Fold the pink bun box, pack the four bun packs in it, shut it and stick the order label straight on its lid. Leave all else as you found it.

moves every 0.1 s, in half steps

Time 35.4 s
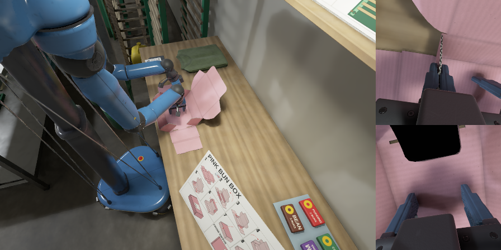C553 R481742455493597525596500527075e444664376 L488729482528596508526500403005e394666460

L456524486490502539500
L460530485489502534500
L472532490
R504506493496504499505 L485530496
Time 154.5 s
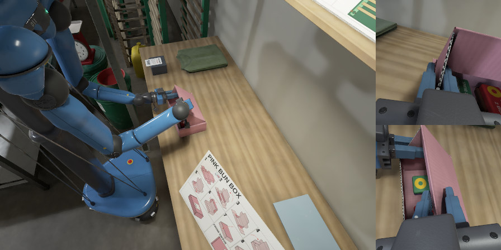C553 R495703434506564577590463524025e420683358 L483716468594511532533496406014e354683454

L433490485500500500516
L435488504
R498504500498500502504 L449486530
L472488538500500498500
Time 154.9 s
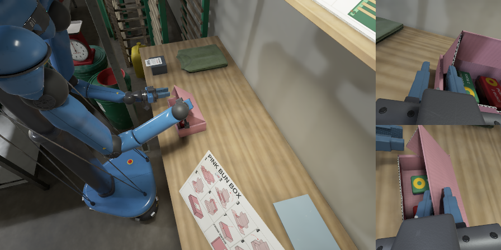C553 R495703434507564576590463523020e420683358 L470713471594511532533496406030e340680454

L490494523
hold
R502502502500500500497
hold
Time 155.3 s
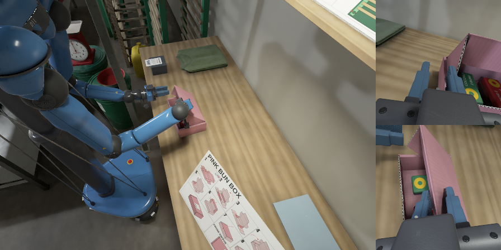C553 R494703434507564576590463523027e420683358 L469713472594510532532496405030e339679452

hold
R500500500500500500496
R500500500500500500509
hold
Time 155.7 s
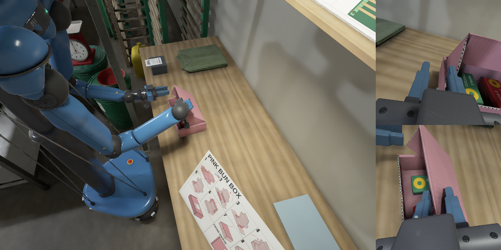C553 R494703434507564576590463523025e419683357 L470713473594510532533496406030e339679452

hold
hold
R500502500
R494508499503500492500
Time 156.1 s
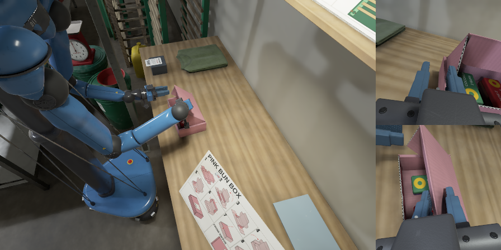C553 R494703434507564577590462523027e419683357 L469713472594510532533496406030e339679452

R486516496505500483500
R483524495506500477500
R481530493508500475500
R481534493508500475500
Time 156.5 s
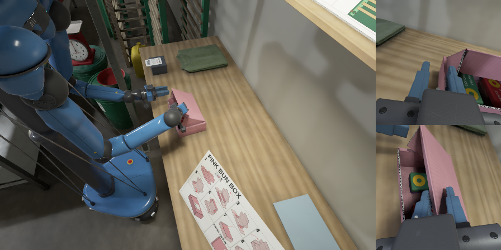C553 R491708433517558580583448521027e410685353 L469713472594510532533496406030e339679452

R481536495508500477500
R485536496507500481500
R486534496505500483500
R490528496502500486500
